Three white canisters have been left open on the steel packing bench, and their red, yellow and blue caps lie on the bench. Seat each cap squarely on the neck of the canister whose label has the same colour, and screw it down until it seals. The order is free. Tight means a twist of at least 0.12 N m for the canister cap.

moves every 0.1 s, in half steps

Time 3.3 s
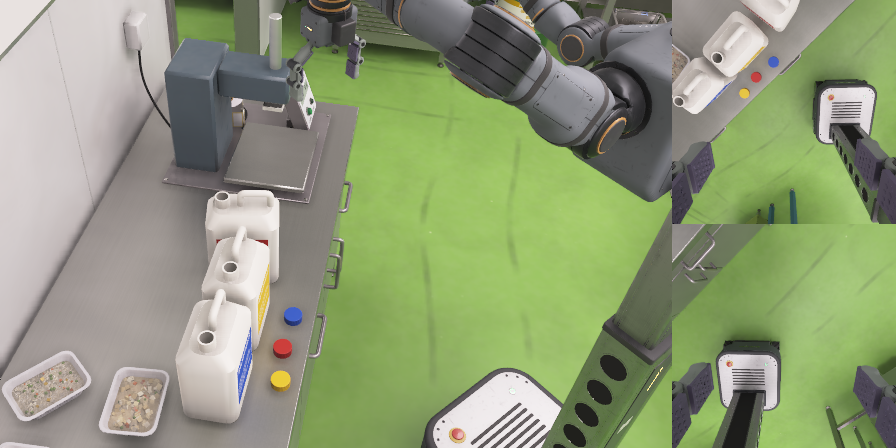C544 R595718649500600500577500564106e645689591 L506668502500600500577500564106e555610436

R504498498 L504498498
L504500498500498500500
L498512496500492500500
L491534493500482500500
L481564488498468500500
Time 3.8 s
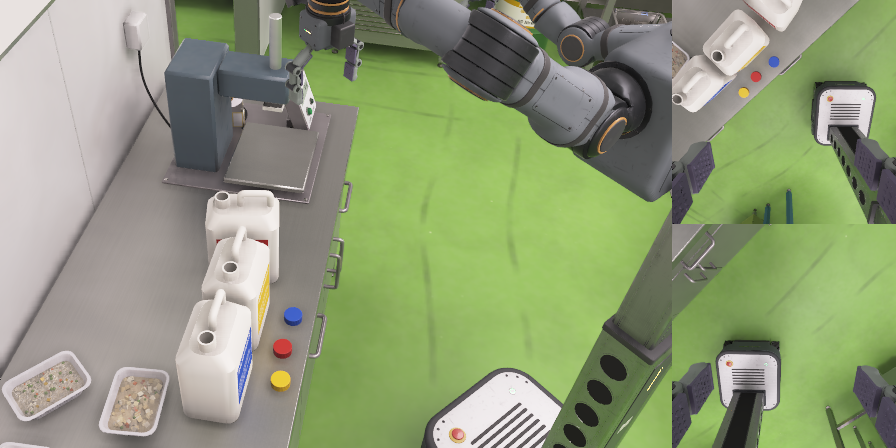C544 R595718649500600500577500564106e645689590 L505670502500600500575500566106e553612436

L474592483498454500500
L470618478498440500500
L473640477498430502500
L479660475498420502500
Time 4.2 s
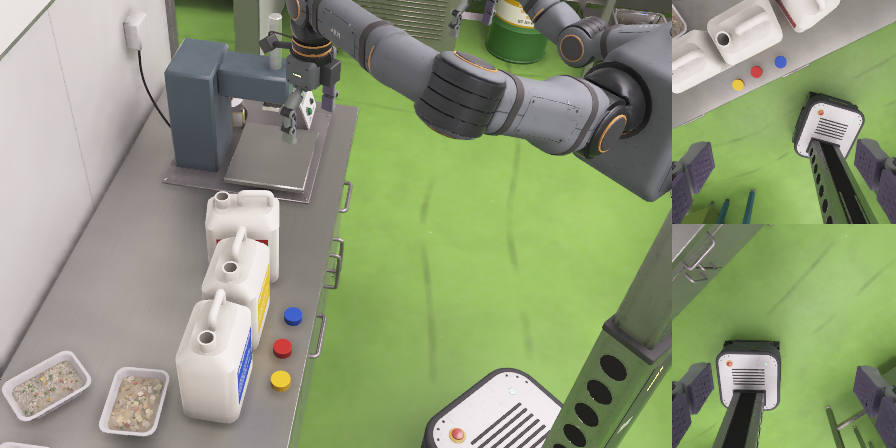C544 R595718649500600500577500564106e645689590 L499690499501600499548500588106e546626433

L491672475498414502500
L503678476498412502500
L517676478500412504500e492632481
L527666479500414504500e509634477
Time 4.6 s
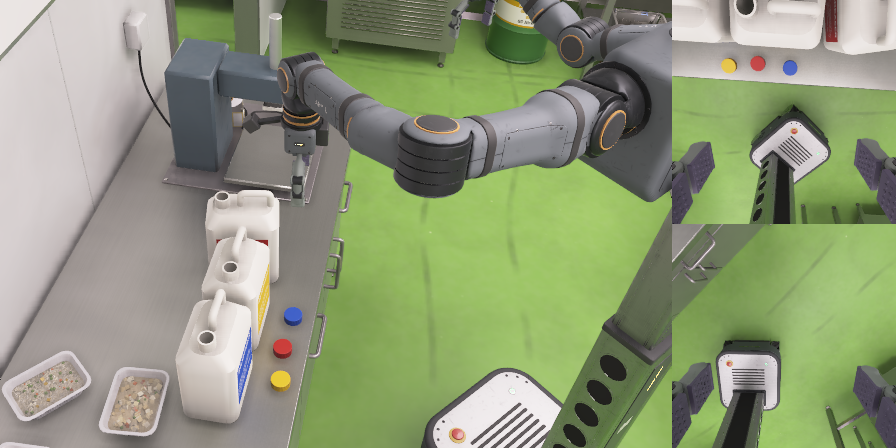C544 R595718649500600500577500564106e645689591 L498721495502600498498502600106e542648430

L536650482502418504500e519634478
L538628482502428504500
L538604486502440502500
L533576490502454502500
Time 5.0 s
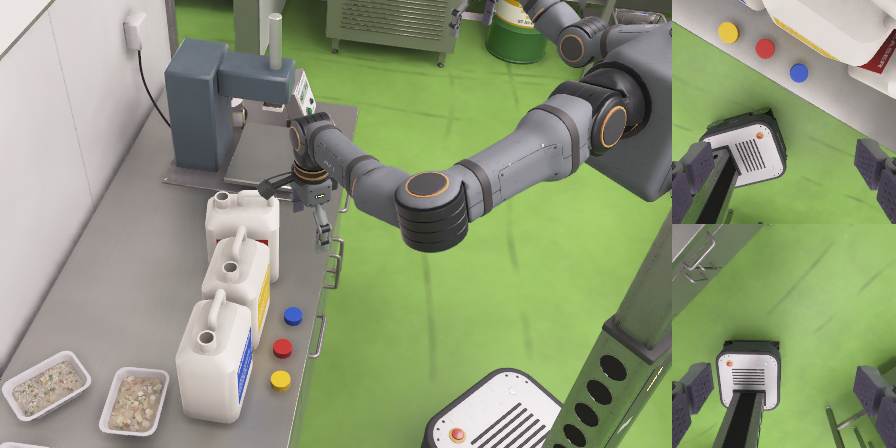C544 R595718649500600500577500564106e645689591 L503745493501600500455501589106e545667426

L525548493500470502500
L517522496500484502500
hold
hold
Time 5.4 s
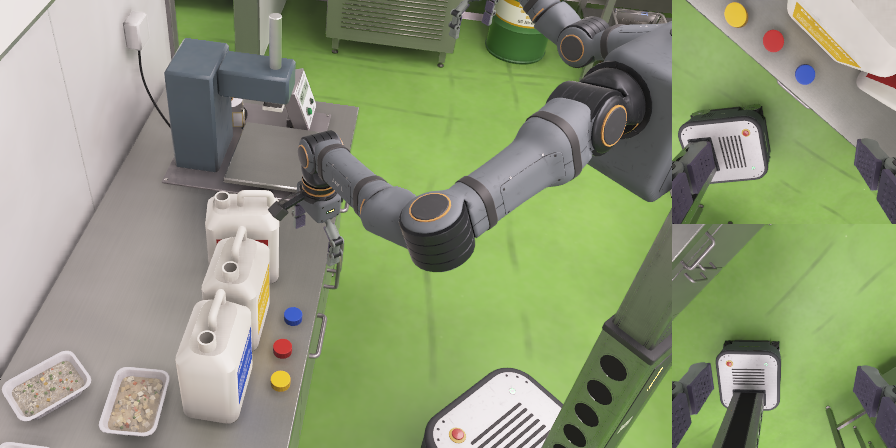C544 R595718649500600500577500564106e645689591 L506752492500600500443500582106e548674425

L504496496
hold
hold
R504506500e498504502 L504504496e502514500
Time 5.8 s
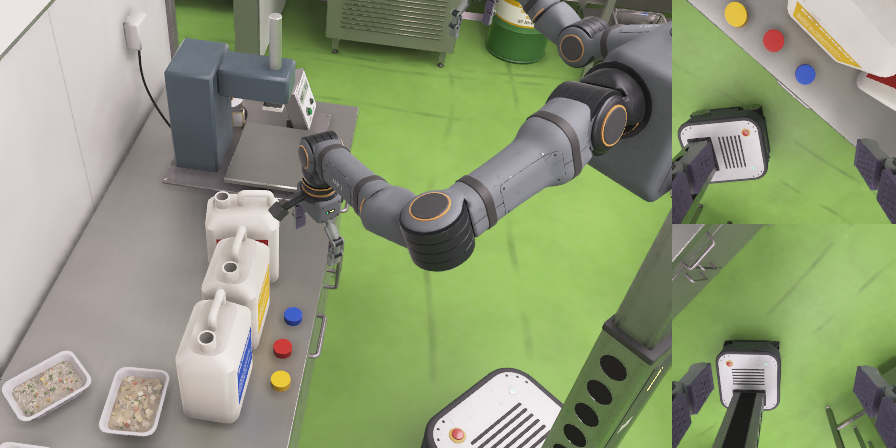C544 R595718649500600500577500564106e645689591 L506752492500600500443500582106e548673425

R504522500e498518502 L504518496e502530500
R504540500e500536502 L504538496e504554500
R502554498e500548500 L502552498e508572501
R502560498e500554500 L502558498e508580503
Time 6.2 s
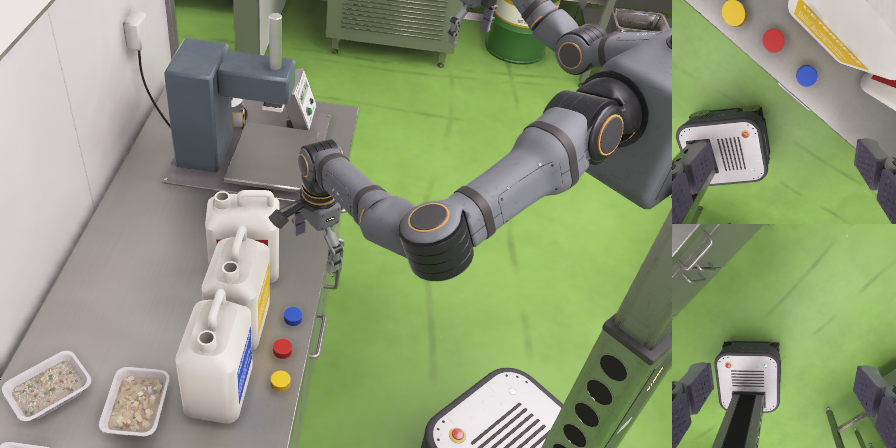C544 R595723649500600500577500564106e645695590 L506757492500600500443500582106e548680425

R502558498e500552500 L504554498e506572503
R504544498e498546502 L504542498e498550500
R504526498e498532504 L504524498e494524499
Le496510500
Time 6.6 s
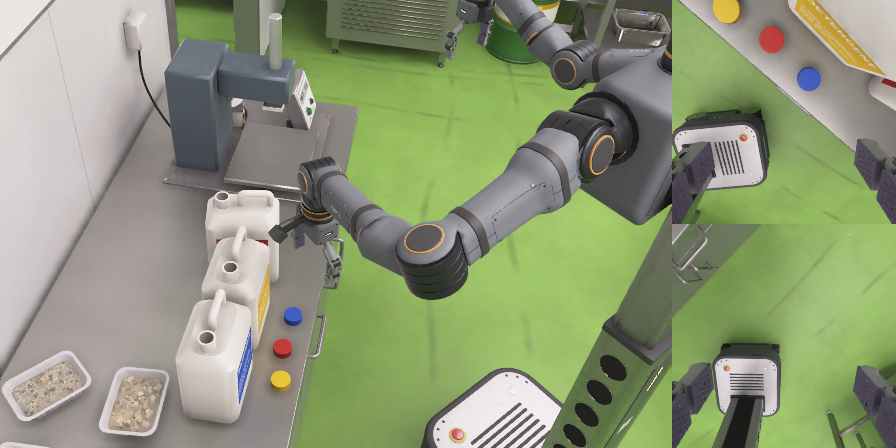C544 R595733649500600500577500564106e645704590 L506767492500600500443500582106e548689425

hold
hold
hold
hold
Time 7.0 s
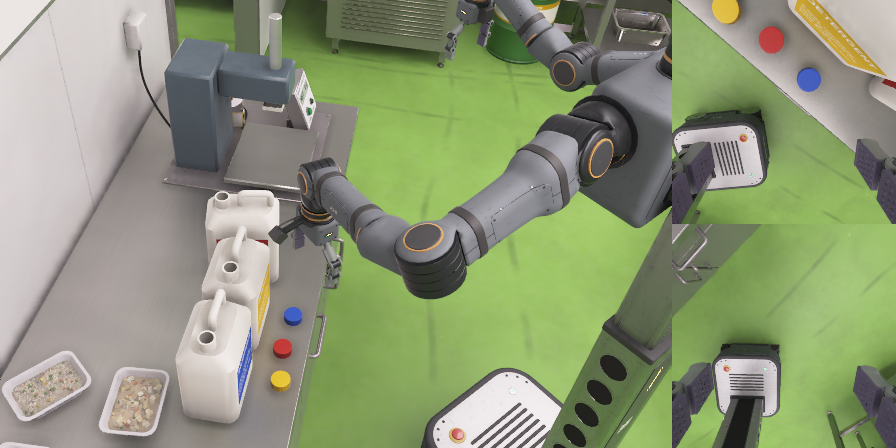C544 R595733649500600500577500564106e645704591 L506767492500600500443500582106e547688425

L494512497500500504460
L486528500501500508460
L483560510499500512460
L481584522496500516500
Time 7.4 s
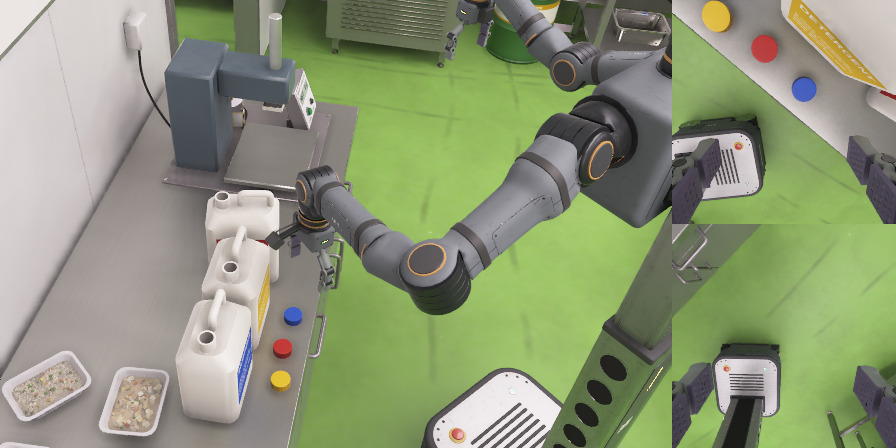C544 R595733649500600500577500564106e645704591 L503772492497600500443498582098e551699426

L482602534490500517464
L485604541486500516500
L492586537484500512500
L497562530487500511500
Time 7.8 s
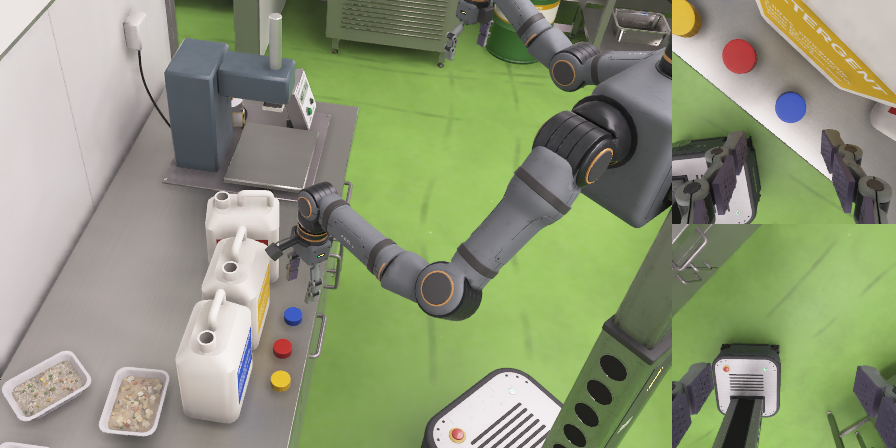C544 R595733649500600500577500564106e645704590 L500791499488599492443500582062e562725443

L498534516
hold
hold
hold
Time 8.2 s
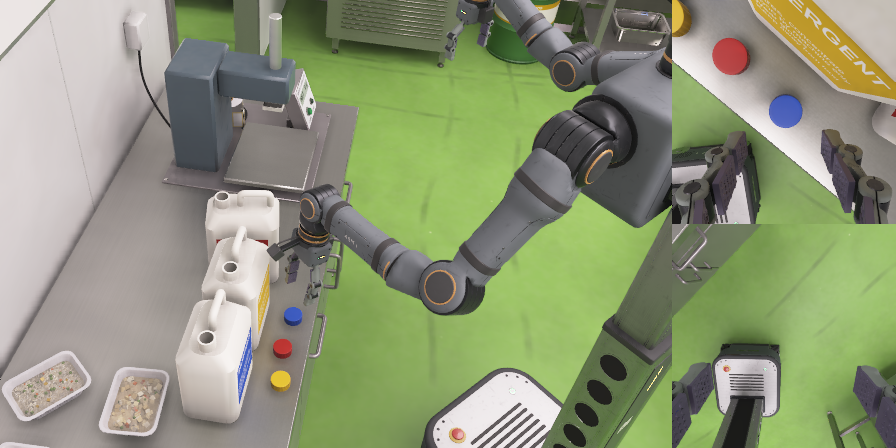C544 R595733649500600500577500564106e645704590 L500794500486599490443500582062e565729448

hold
hold
hold
L504496498
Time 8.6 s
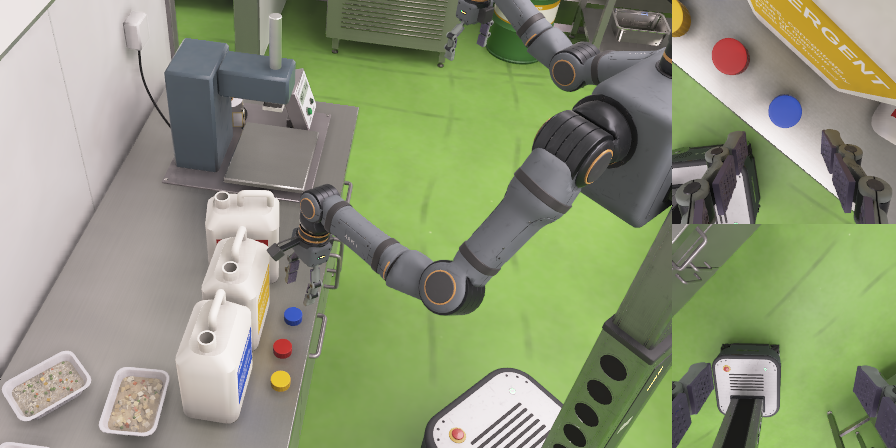C544 R595733649500600500577500564106e645704590 L499794500486599490443500582062e565729448

hold
R504498498 L504496498
L504496498
hold
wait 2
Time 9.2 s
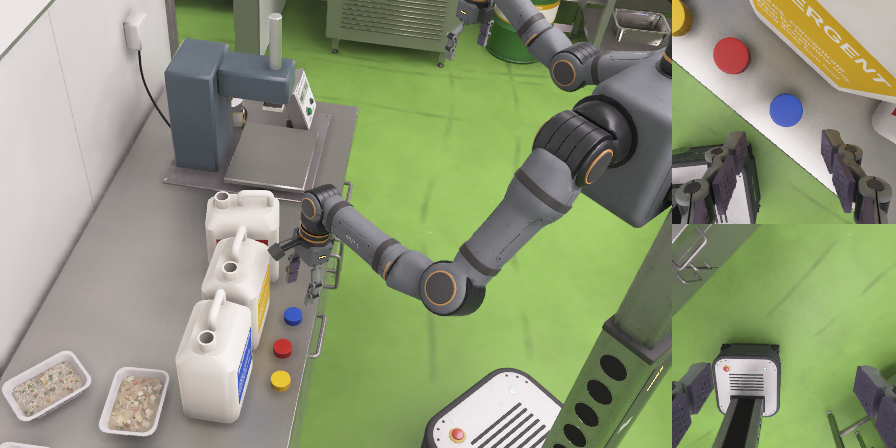C544 R595733649500600500577500564106e645704590 L500794500486599490443500582062e565729448

L500510498
L496524498
L492548497
L490562497
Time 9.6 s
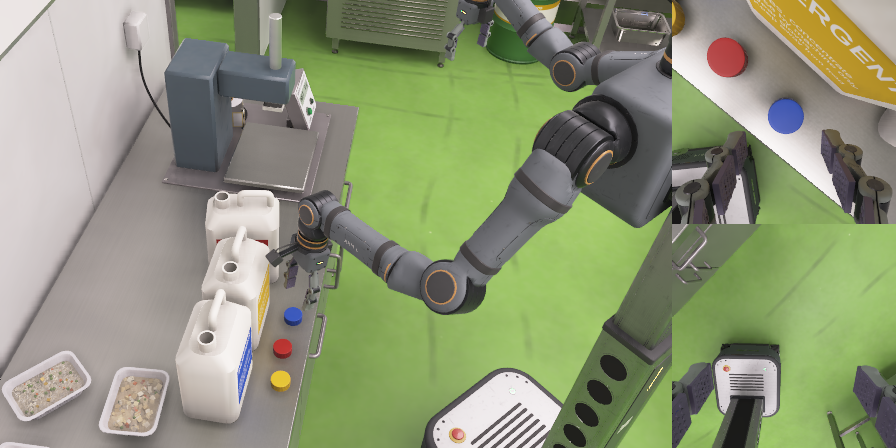C544 R595733649500600500577500564106e645704590 L499799500486599490443500582062e566730450

L491572495
L493570493
L495556495
L496540496
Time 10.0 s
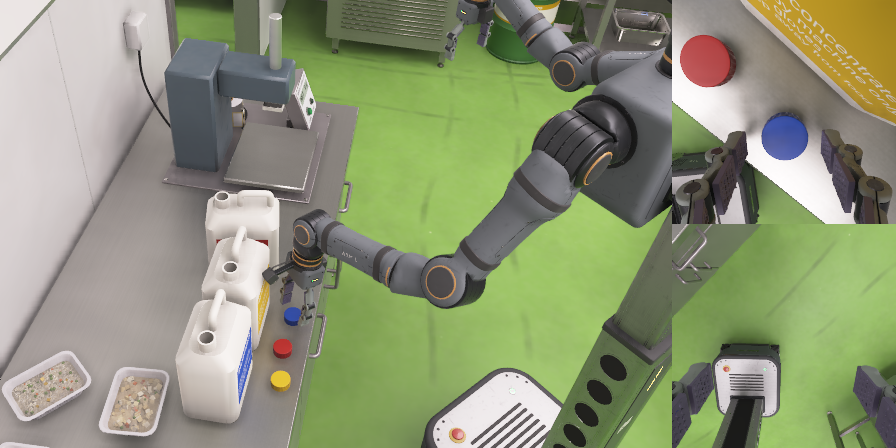C544 R595733649500600500577500564106e645704590 L497811499487599490443501582062e567733456

L500520498
hold
L502500498
L502498498500500500460
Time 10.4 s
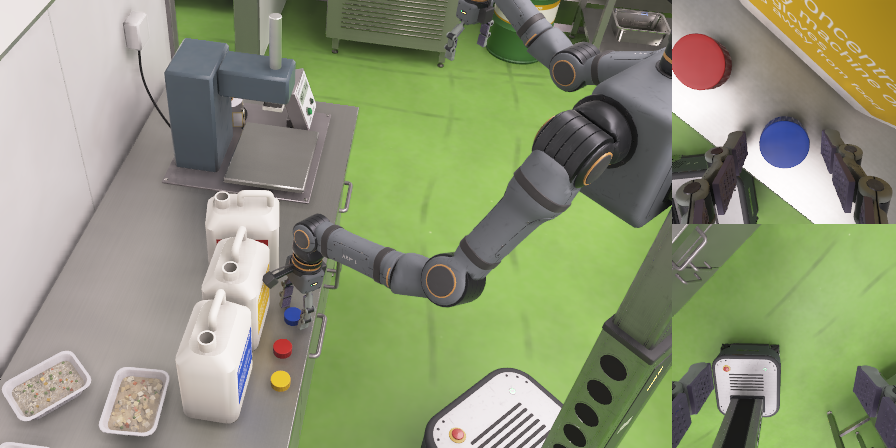C544 R595733649500600500577500564106e645704590 L497813499486599490443500582062e567733457

L502498498500500500460
L502498500500500500460
L502498500500500500460
L502496500500500500460
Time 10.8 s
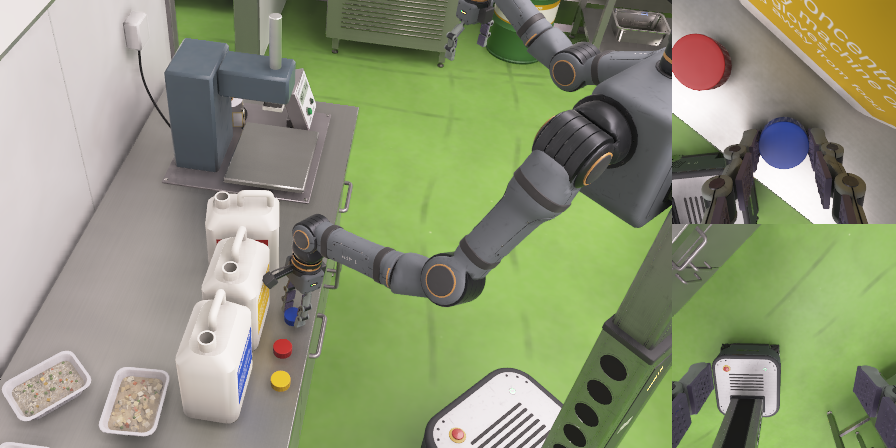C544 R595733649500600500577500564106e645704591 L497813499486599490443500582039e567733457

L502496498500500500490
L502496498500500500490
L502498498500500500490
hold
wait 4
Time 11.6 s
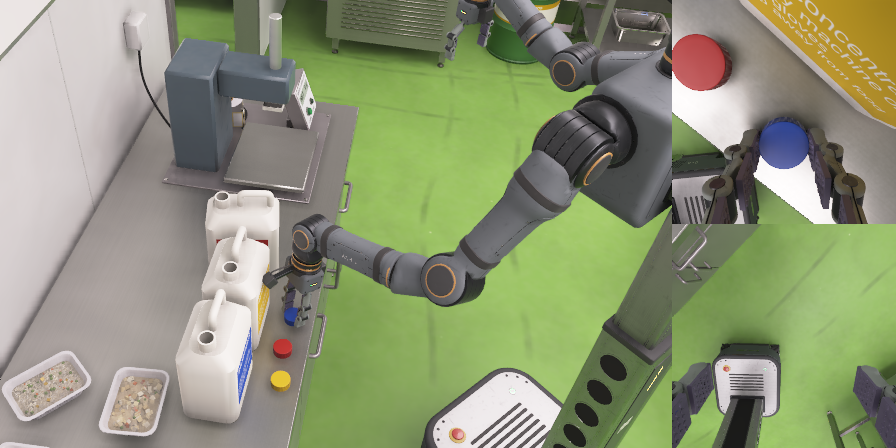C544 R595733649500600500577500564106e645704591 L497813499486599490443500582039e567733457

L502480500
L502458498
L502428484498492500500
L504406468498484498500
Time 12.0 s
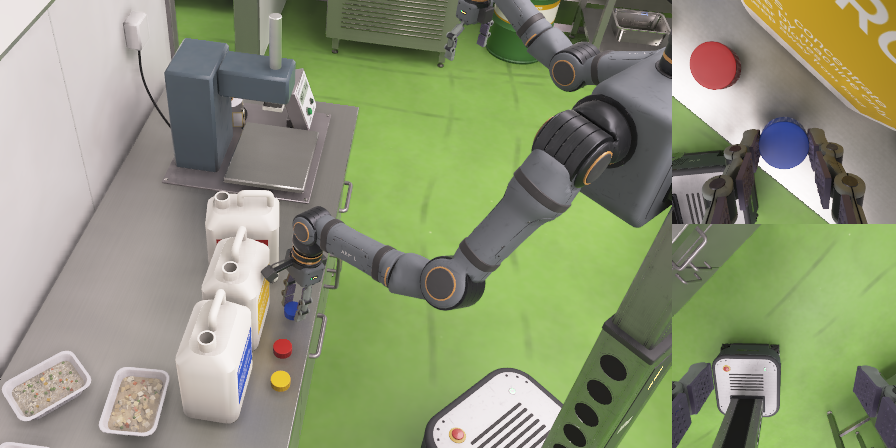C544 R595733649500600500577500564106e645704591 L497805498486598489441500581039e566732454

L506392446495470493500
L506388430491462489500
L506392418486452486500
L502396412482448486500
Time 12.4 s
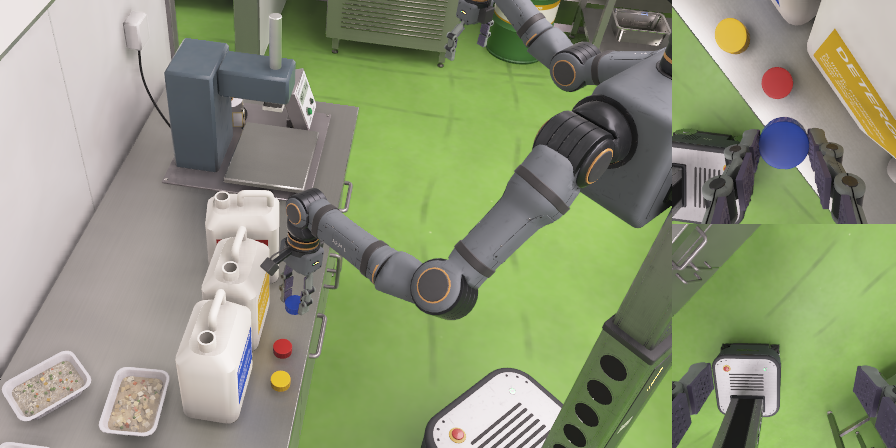C544 R595733649500600500577500564106e645704591 L497787486495598482424508565039e560722441

L495400409479446488500
L486402410479444490500
L476404413481444492500
L466406413480442496500
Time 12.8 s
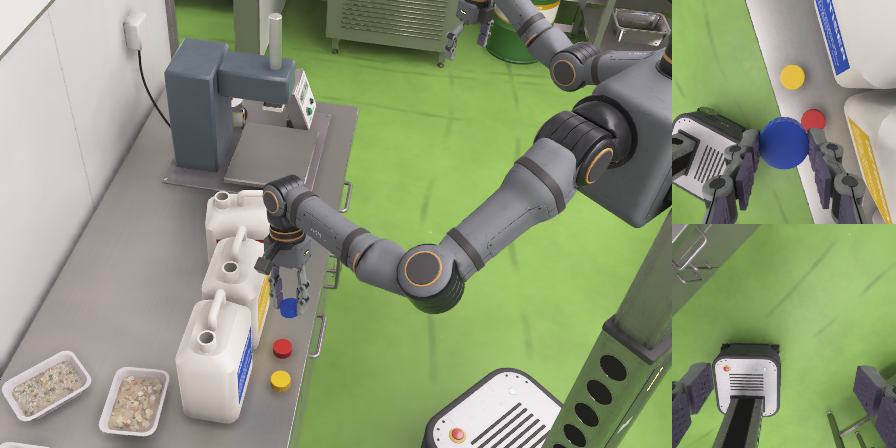C544 R595733649500600500577500564106e645704591 L494771471508596472408518535039e551708434

L453408416484442500500
L443412419487444505500
L435418422493444507500
L426424423499446512500
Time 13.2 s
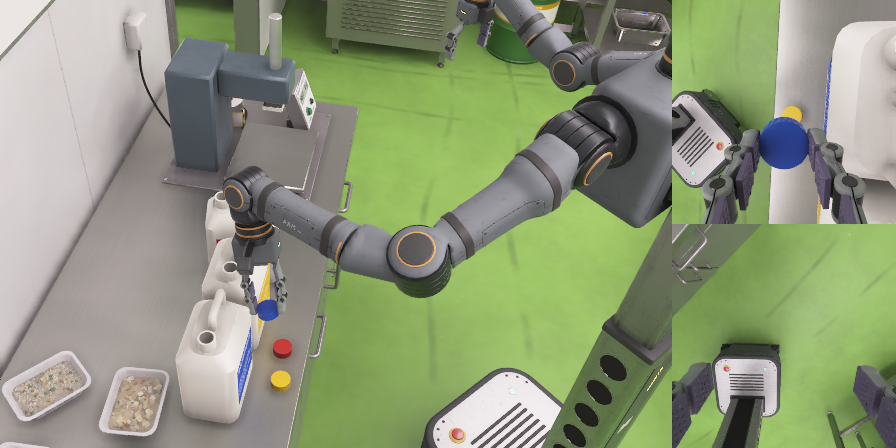C544 R595733649500600500577500564106e645704591 L483756457517594470402518501039e546699434

L420432422502446516500
L418440424506448521500
L420452428507452523500
L427462435507458525500
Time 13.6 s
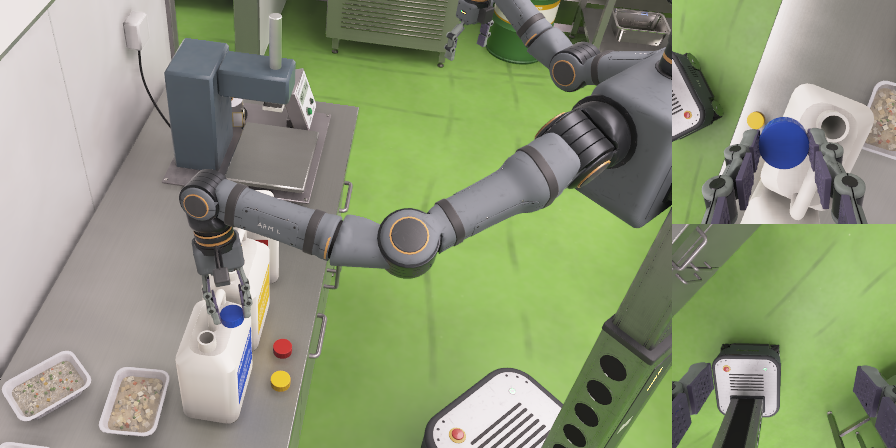C544 R595733649500600500577500564106e645704591 L470747446516596479404510474039e541694438

L441474451505466523500
L460482465504476519500
L478488481
hold
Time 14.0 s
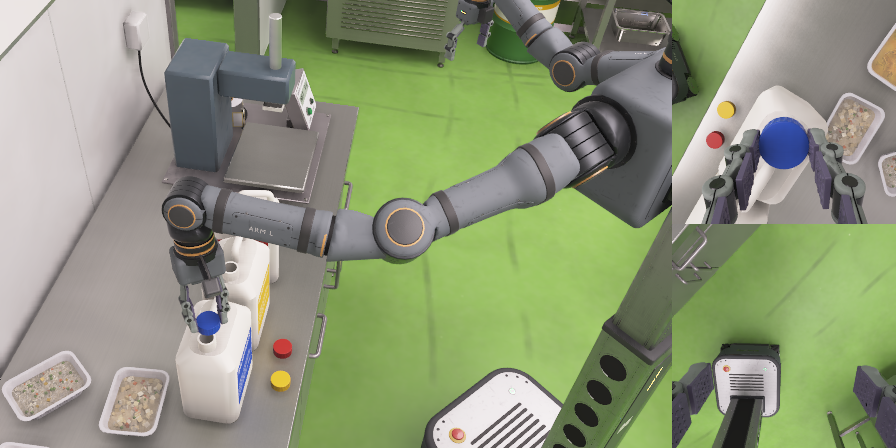C544 R595733649500600500577500564106e645704591 L461744438508598484409501458039e538691442

hold
L504498498500500502500
L506498499
hold
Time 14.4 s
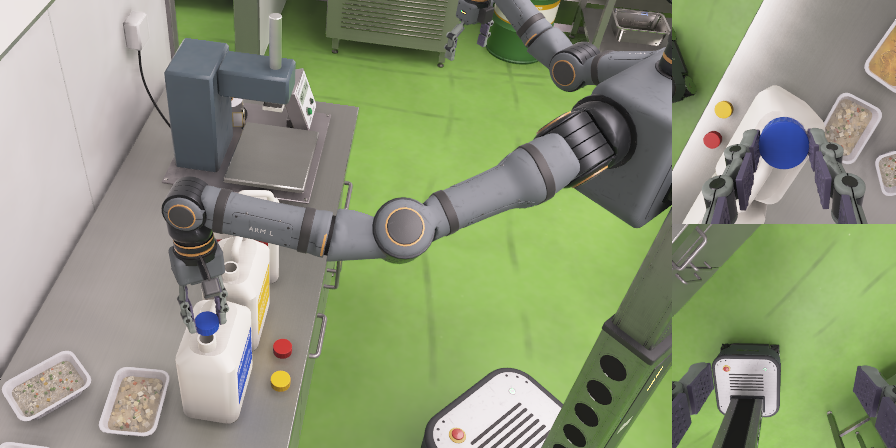C544 R595733649500600500577500564106e645704591 L461744438508598484409500458039e538691442

hold
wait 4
L508496501
hold
hold
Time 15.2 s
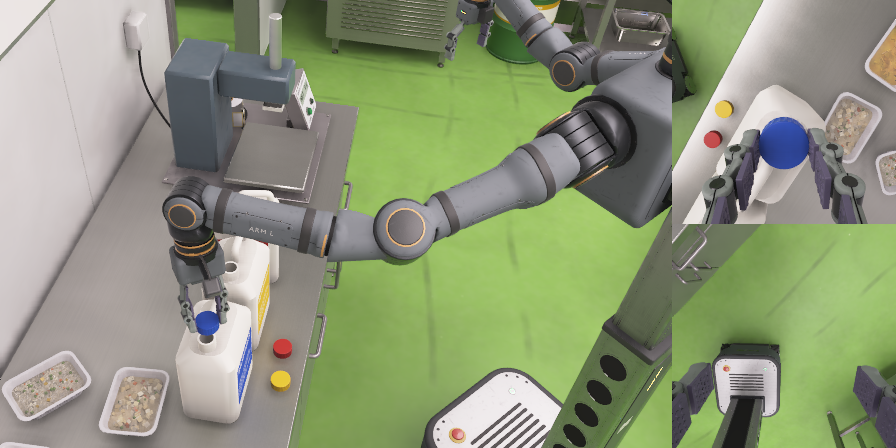C544 R595733649500600500577500564106e645704591 L461744439507598484409500458039e539691441

hold
hold
L504504504
L499514510
L496530516
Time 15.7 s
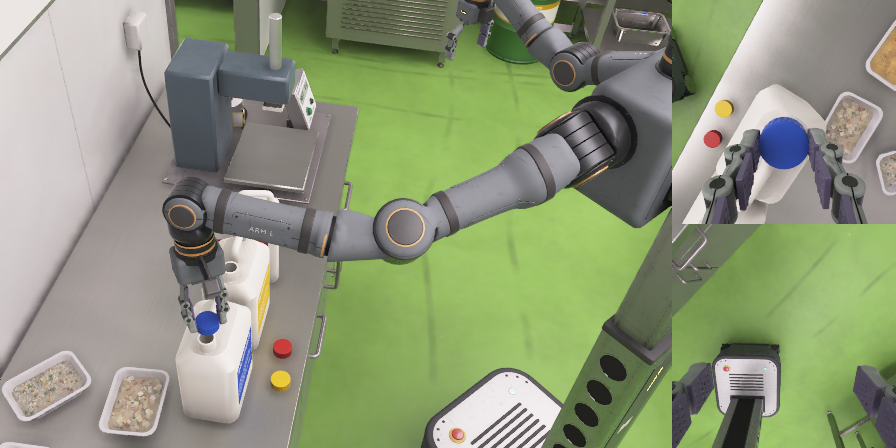C544 R595733649500600500577500564106e645704591 L461745439508598484409500458039e538691443

L496542518
L499542512
L503536506
L504526500
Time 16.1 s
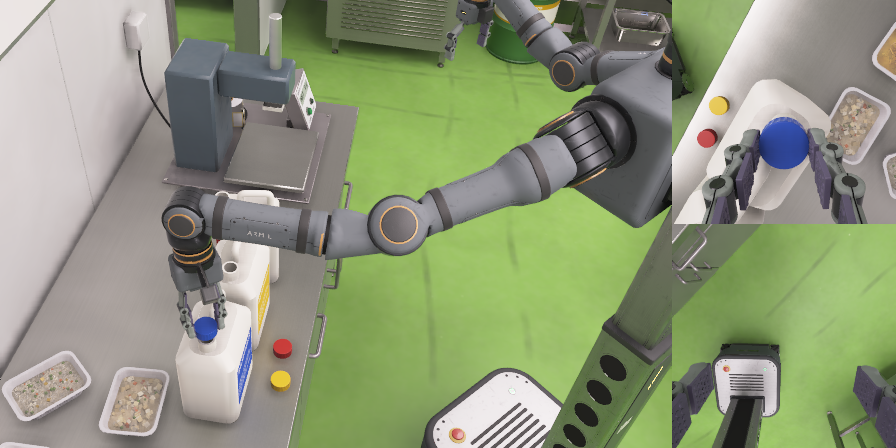C544 R595733649500600500577500564106e645704591 L459751441508598484409500458039e537694448

L506520499
L506516499
L506514501
hold
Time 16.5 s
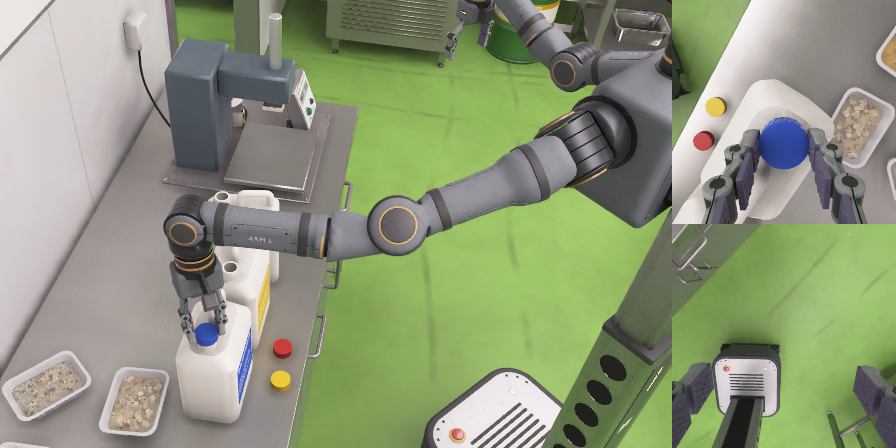C544 R595733649500600500577500564106e645704591 L460755441508598484409500458039e537695449

hold
hold
hold
L506502499
L506508499
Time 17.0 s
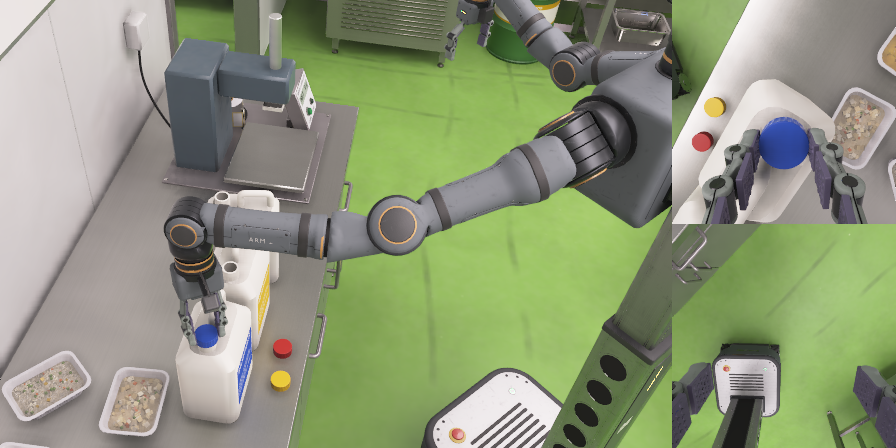C544 R595733649500600500577500564106e645704591 L460757441507598484409500458039e537695449

L506512501
L506512501
L506508501500514502500
L506502501500534502500
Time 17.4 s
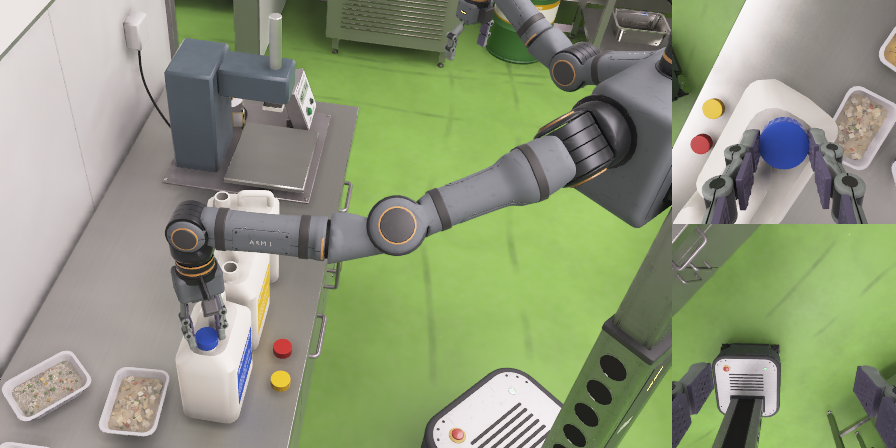C544 R595733649500600500577500564106e645704591 L460759441507598484408500462039e537696450

L506502499500562500500
L508500499500584500500
L508500499500600500500
L508498499500606500500
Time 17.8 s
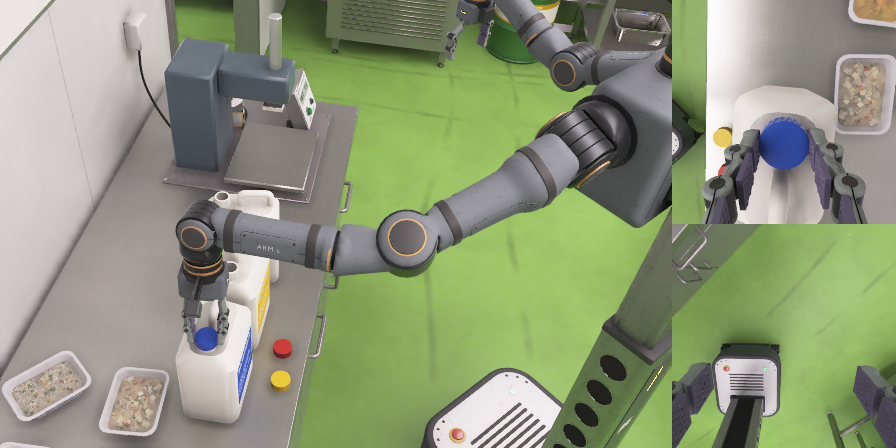C544 R595733649500600500577500564106e645704591 L460759441498598483401500510039e541697441

L510498497500608500500
L510498497500604500500
L510500497500586500500
L508500499500564500500
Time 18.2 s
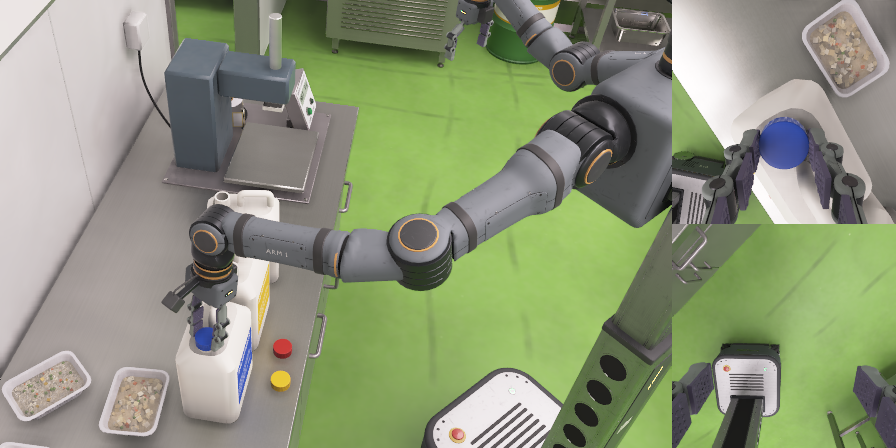C544 R595733649500600500577500564106e645704591 L460759441490598486419500559039e544689430

L508498499500538500500
L508498499500518500512
hold
L508498499
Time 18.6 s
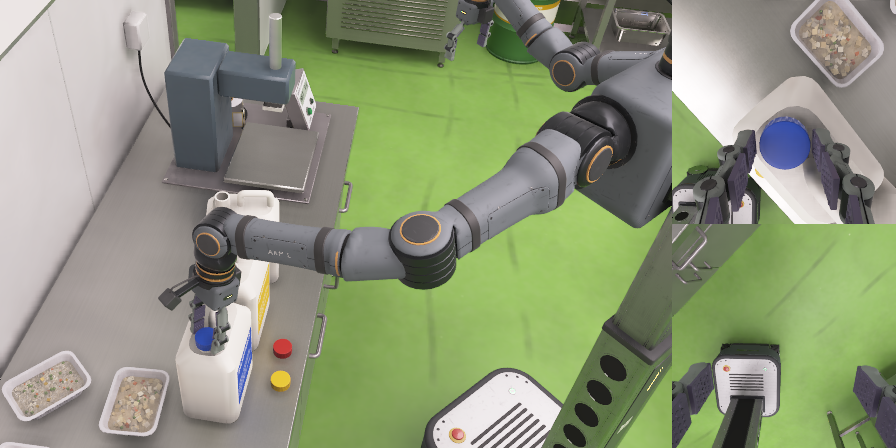C544 R595733649500600500577500564106e645704591 L460759441488598488430500571051e545686428

hold
L506496499502498500500
L506496499502486500500
L506496499502466500500
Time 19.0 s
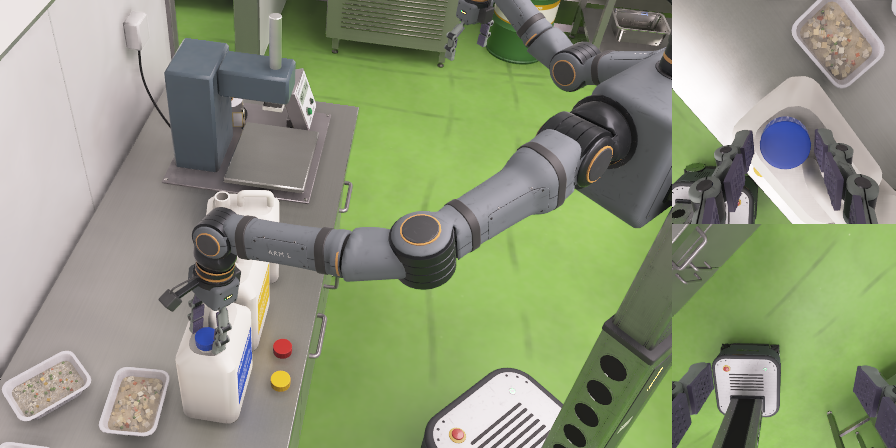C544 R595733649500600500577500564106e645704591 L460759441488599488427500568051e545686428

L504496498502438498500
L502498498506414497500
L504500500511398495500
L504500500513390495500
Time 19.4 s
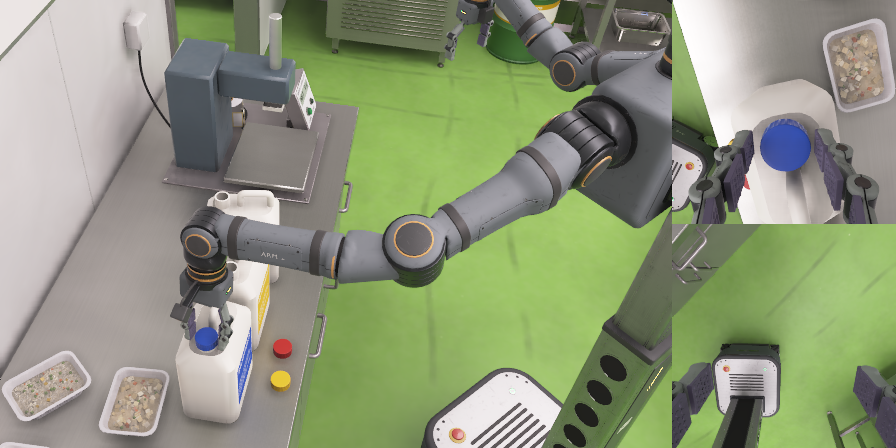C544 R595733649500600500577500564106e645704591 L460759441497599489403500523051e543694435

L504500500514388500500
L506498499516388502500
L506498499514390504500
L506498497511394505500
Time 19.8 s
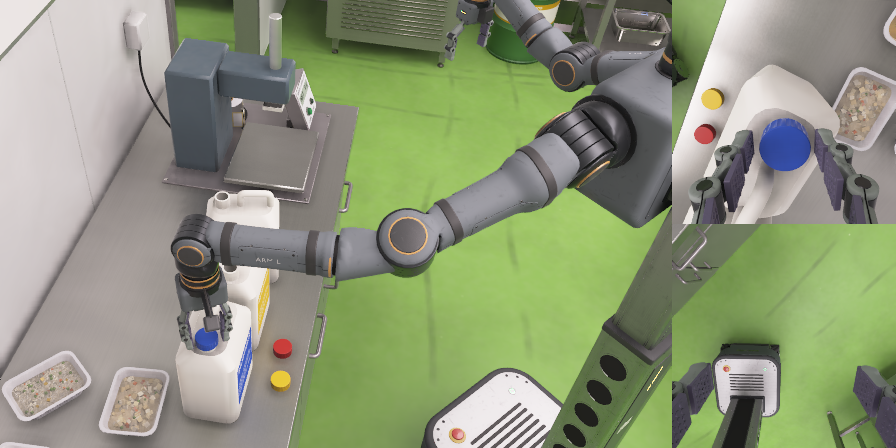C544 R595733649500600500577500564106e645704591 L460759441501600498409500458051e541695439

L504498498507412505500
L504498498504436502485
L504496500502462502500
hold
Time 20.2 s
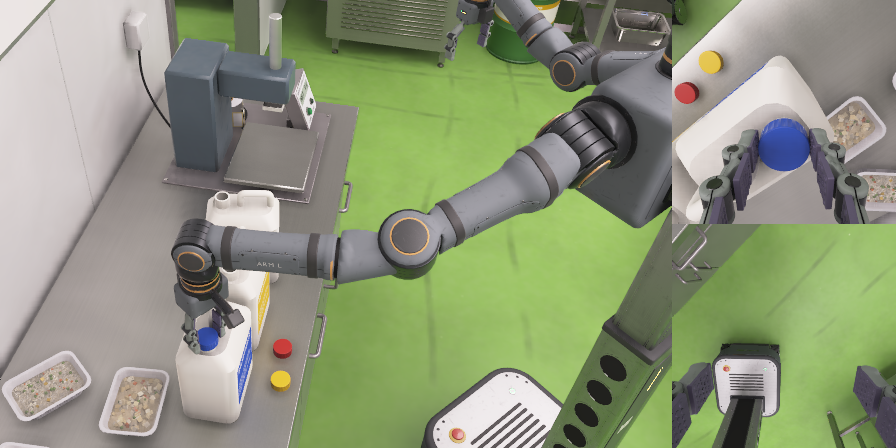C544 R595733649500600500577500564106e645704591 L460760441500600500431500428040e541694438

L506496499
L506496499500504500500
L506496499500520500500
L506496499500542500495
